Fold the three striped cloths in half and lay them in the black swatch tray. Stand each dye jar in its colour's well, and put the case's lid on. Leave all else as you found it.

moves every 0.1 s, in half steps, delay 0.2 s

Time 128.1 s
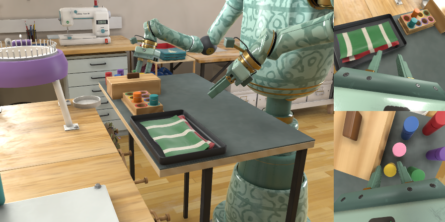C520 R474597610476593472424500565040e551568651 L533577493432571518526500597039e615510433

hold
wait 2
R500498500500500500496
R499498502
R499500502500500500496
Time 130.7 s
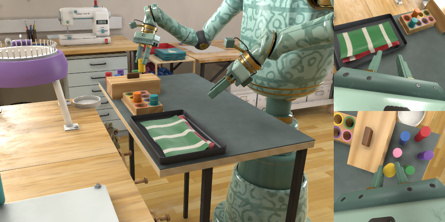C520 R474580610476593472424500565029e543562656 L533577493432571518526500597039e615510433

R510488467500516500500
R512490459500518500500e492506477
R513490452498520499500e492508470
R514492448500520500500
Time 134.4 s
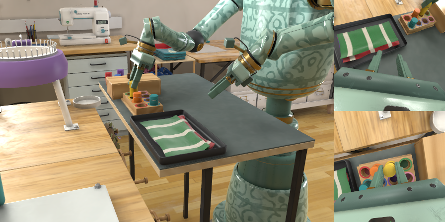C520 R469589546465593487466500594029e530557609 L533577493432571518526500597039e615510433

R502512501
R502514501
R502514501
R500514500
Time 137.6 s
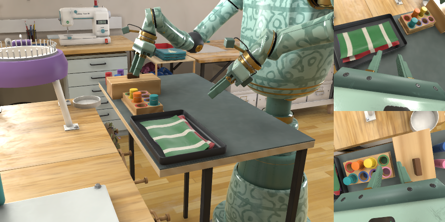C520 R469581569465593487466500594038e532560625 L533577493432571518526500597039e615510433

R500492564
R498496564
R498500561
R498502561
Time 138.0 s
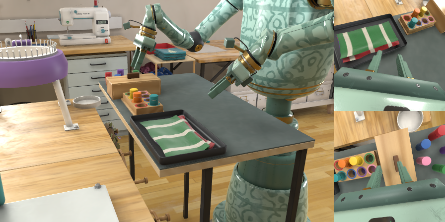C520 R469579584465593487467500594041e533561636 L533577493432571518526500597039e615510433

R498504564
R498506568
R497508570
R497510570
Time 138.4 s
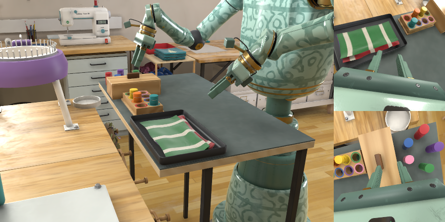C520 R469580598465593487467500594041e537561647 L533577493432571518526500597039e615510433

R496512567
R497512565e523500536
R498514561
R497514554
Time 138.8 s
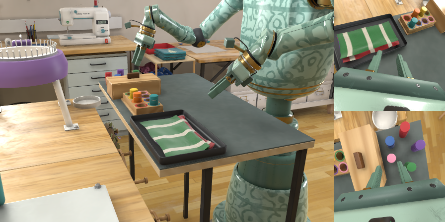C520 R468582612465593487467500594041e542560657 L533577493432571518526500597039e615510433

R498514547
R499516538
R499516527
R499514518
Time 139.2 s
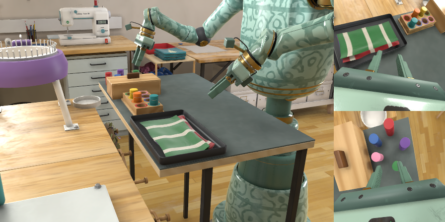C520 R467586623465593487467500594041e546559663 L533577493432571518526500597039e615510433

R500516509
R499520502
R501524498
R499524497
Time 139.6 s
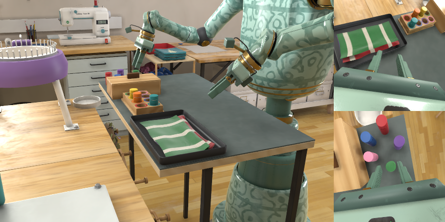C520 R467590625465593488467500594041e548560663 L533577493432571518526500597039e615510433

R498524499
R498524499
R498520499
R498514499
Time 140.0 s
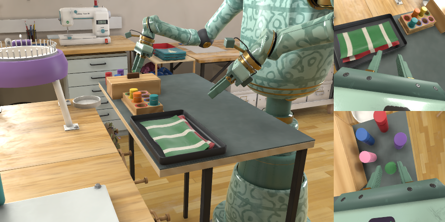C520 R466595625465593488467500594041e549562662 L533577493432571518526500597039e615510433

R498508499
R500502500
hold
hold
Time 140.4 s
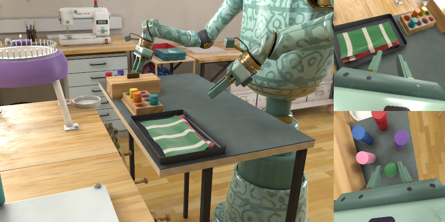C520 R466597625465593488467500594041e549562661 L533577493432571518526500597039e615510433

R501498503500500500497
R499498506500500500496
hold
R499500502500500500496
hold
R501500498500500500496
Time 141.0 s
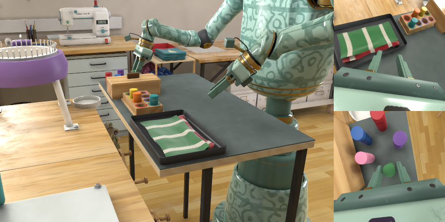C520 R466597626465593488467500594033e549562662 L533577493432571518526500597039e615510433

hold
R502498501500500500496
hold
hold
hold
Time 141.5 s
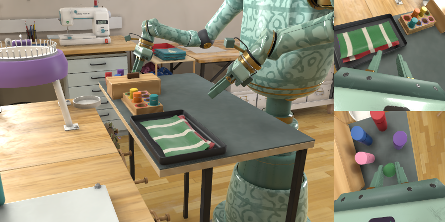C520 R466597626465593488467500594029e549562662 L533577493432571518526500597039e615510433

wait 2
R500486500e498500496
R500470500e494496499
R501458498
R502452501
R502452501
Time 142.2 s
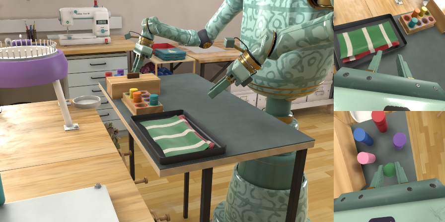C520 R466593626465593488467500594029e548561662 L533577493432571518526500597039e615510433

R500454500
R499462502
R500470500
R504478493
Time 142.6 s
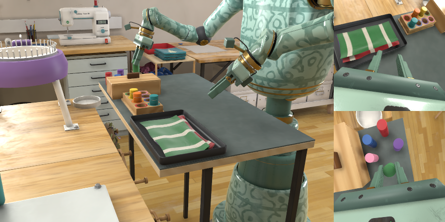C520 R466583625465593488467500594029e544557664 L533577493432571518526500597039e615510433

R508486482
R513490468e495506485
R518490457
R523490444
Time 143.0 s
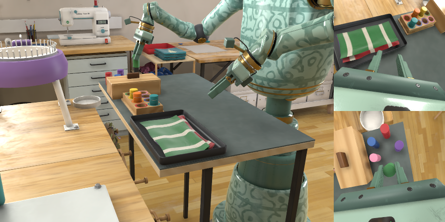C520 R467579623465593488467500594029e543557663 L533577493432571518526500597039e615510433

R525492436
R526492430
R526492427e483512461
R526494427e486514455
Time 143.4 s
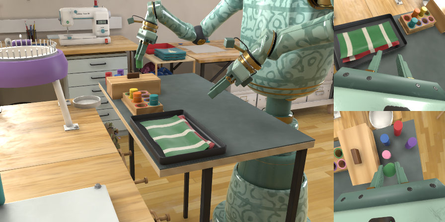C520 R472577610465593488467500594029e540558658 L533577493432571518526500597039e615510433

R524494431
R521494436
R517498443
R509500448
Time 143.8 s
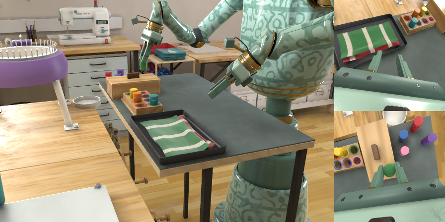C520 R476576596465593488467500594029e537560650 L533577493432571518526500597039e615510433

R499500449
R490500446499498502500e486504448
R481500441
R476500438
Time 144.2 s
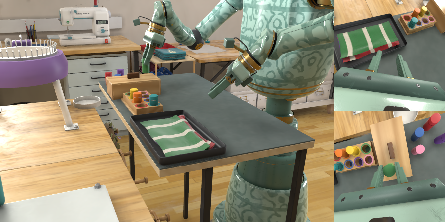C520 R478576583465593488467500594029e533560639 L533577493432571518526500597039e615510433

R473500438500500500500
R470502439
R470504444
R470504451
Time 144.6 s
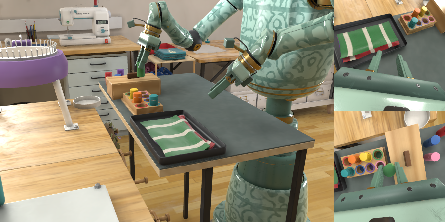C520 R472577569466593488466500594029e529558626 L533577493432571518526500597039e615510433

R474504460
R482506471
R488506484
R495512493
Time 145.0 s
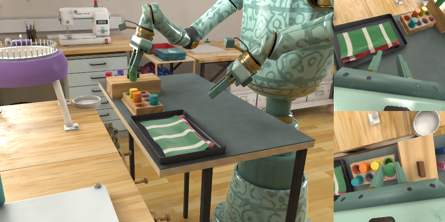C520 R466578559466593488466500594029e526554618 L533577493432571518526500597039e615510433

R499520497
R500526500
R501530503
R501528503
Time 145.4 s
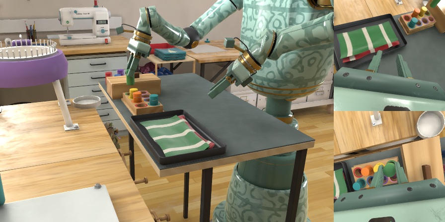C520 R465582557465593488466500594029e526555617 L533577493432571518526500597039e615510433

R502522501
R500512500
hold
hold
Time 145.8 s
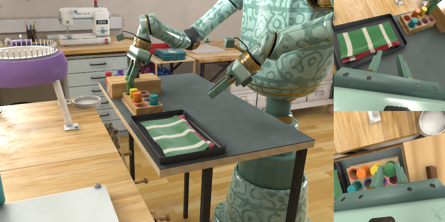C520 R465588557465593488466500594029e527556618 L533577493432571518526500597039e615510433

hold
R502504501
R501508498
R500512500
R500512500
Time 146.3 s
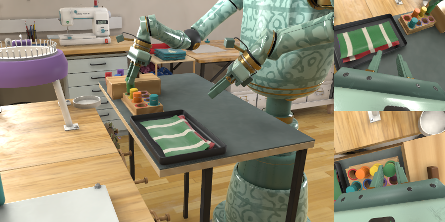C520 R465589557465593488466500594029e528557618 L533577493432571518526500597039e615510433

R502512501
R502514501
R500516500
R500514500
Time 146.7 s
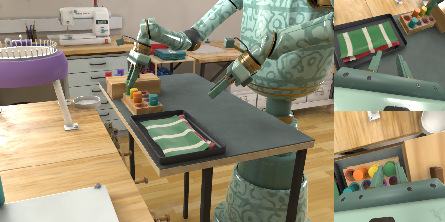C520 R465592557465593488466500594029e528557619 L533577493432571518526500597039e615510433

R500512500
R502510501
R502506501
R500504500
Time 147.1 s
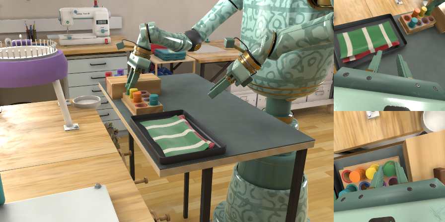C520 R465595557465593488466500594029e529558619 L533577493432571518526500597039e615510433

hold
hold
hold
R502498501500500500510
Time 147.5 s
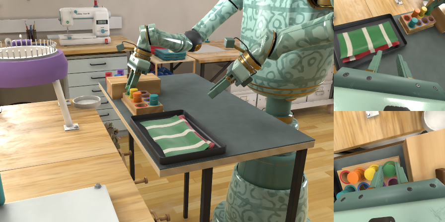C520 R465596557465593488466500594029e529558619 L533577493432571518526500597039e615510433

R502498501500500500506
hold
hold
R500498500
R500496500
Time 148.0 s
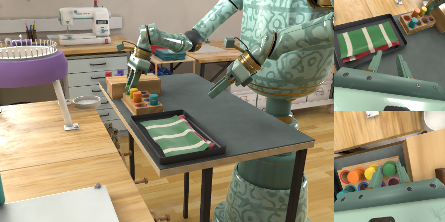C520 R465596557465593488466500594035e529558619 L533577493432571518526500597039e615510433

R502490501
R502480501
R503466502
R504456500
R503462502
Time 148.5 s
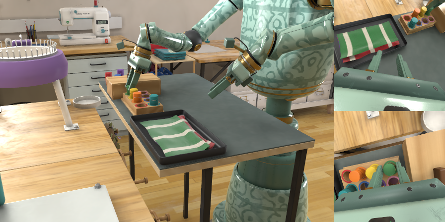C520 R465593557465593488466500594035e528557619 L533577493432571518526500597039e615510433

R502482501
hold
hold
hold
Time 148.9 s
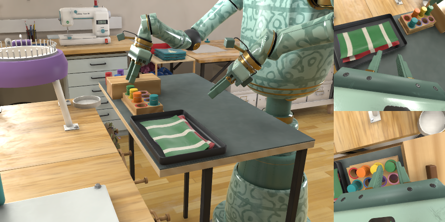C520 R466587558465593488466500594035e528557618 L533577493432571518526500597039e615510433

R504492514
R505484528
R502480540
R503478548500500500503
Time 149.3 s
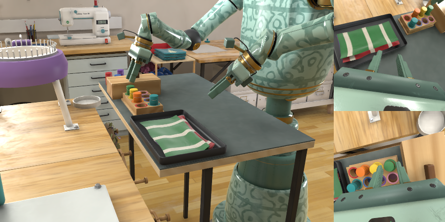C520 R466585560465593488466500594035e528557620 L533577493432571518526500597039e615510433

R503478552
R503478555
R501480558
R500484557
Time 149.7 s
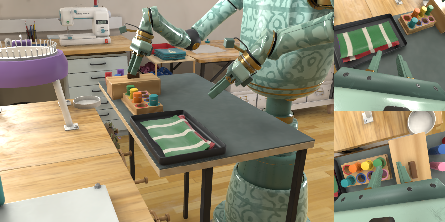C520 R467580571465593487466500594038e529558629 L533577493432571518526500597039e615510433

R499488555
R497492554
R495500553
R494504552
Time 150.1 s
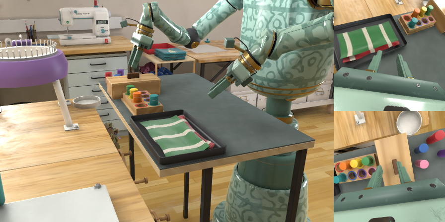C520 R466577584465593487466500594038e530557638 L533577493432571518526500597039e615510433

R492510555
R491516557
R491520557
R490522554500500500503
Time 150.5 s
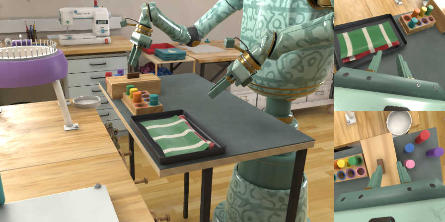C520 R464580595465593487466500594038e532557647 L533577493432571518526500597039e615510433

R491524548
R492524542
R495524529
R496522519
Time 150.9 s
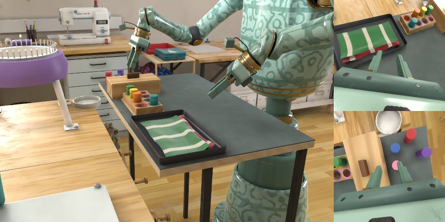C520 R462585606465593487466500594041e536557654 L533577493432571518526500597039e615510433

R498522508
R499522502
R500524500
R500526500
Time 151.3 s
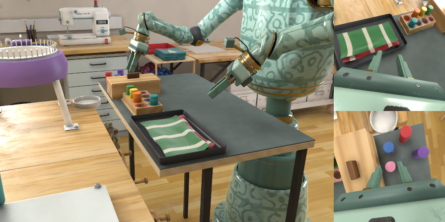C520 R462590609465593487466500594041e538558655 L533577493432571518526500597039e615510433

R498524499
R497522498
R498518499
R500514500
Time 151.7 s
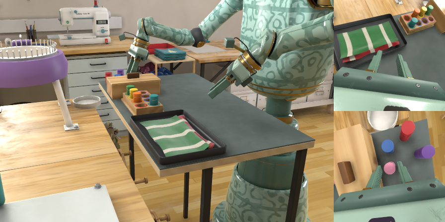C520 R461595608465593487466500594041e539560654 L533577493432571518526500597039e615510433

hold
R500502500
hold
hold
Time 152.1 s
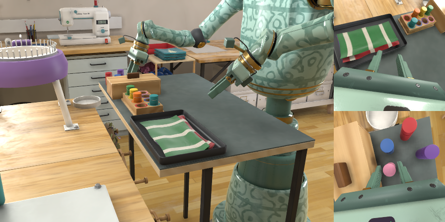C520 R461598608465593487466500594041e540560654 L533577493432571518526500597039e615510433

R500498500500500500496
hold
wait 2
R502500501500500500496
hold
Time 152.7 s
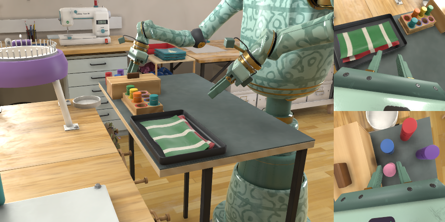C520 R461597608465593487466500594037e539560654 L533577493432571518526500597039e615510433

R500498500500500500496
hold
R500500500500500500496
hold
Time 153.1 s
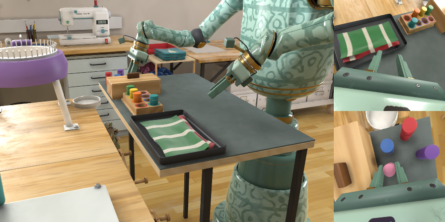C520 R461597608465593487466500594029e539560654 L533577493432571518526500597039e615510433

hold
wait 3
R502486501
R502470501
R500460500
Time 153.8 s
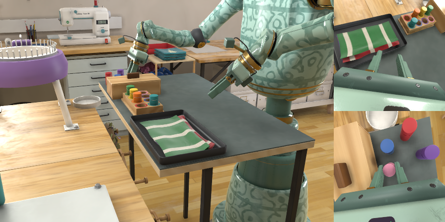C520 R461597608465593487466500594029e539560654 L533577493432571518526500597039e615510433

R500456500
R500454500
R502454501e488490498
R500458500
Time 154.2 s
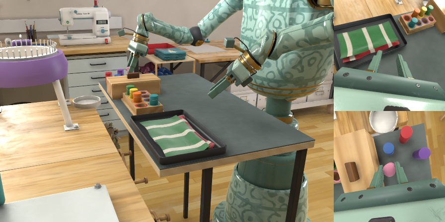C520 R461587608465593487466500594029e537557655 L533577493432571518526500597039e615510433

R501464498
R503470495
R507476488
R511478476
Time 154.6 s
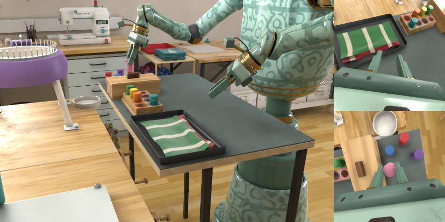C520 R461579608465593487466500594029e534555654 L533577493432571518526500597039e615510433

R515478465
R519480458
R522482453
R522482450
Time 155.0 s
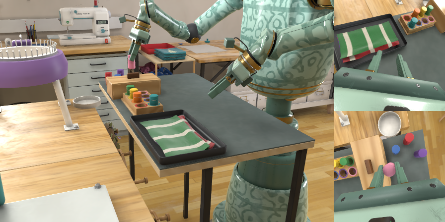C520 R464575601465593487466500594029e532554651 L533577493432571518526500597039e615510433

R523486448500500500500e488504465
R523490448
R522494450
R518496453
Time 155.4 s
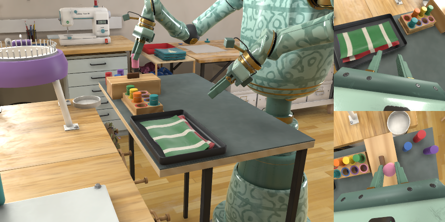C520 R469572590465593488466500594029e529555645 L533577493432571518526500597039e615510433

R517502450
R515506446
R514508443
R515512442e502510453
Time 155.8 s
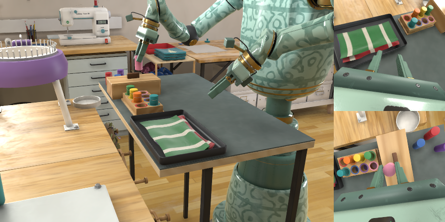C520 R473573578465593488466500594029e527555637 L533577493432571518526500597039e615510433

R514514443
R511514449
R508516458
R506518469
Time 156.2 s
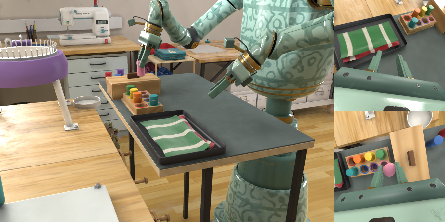C520 R475576566465593488467500594029e528557628 L533577493432571518526500597039e615510433

R505518480
R503520490
R501524498
R502528501
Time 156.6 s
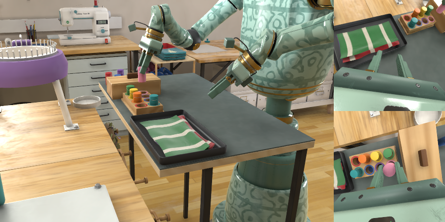C520 R476580561465593488466500594029e529558624 L533577493432571518526500597039e615510433

R501530503
R499526502
R500520500
R503510499
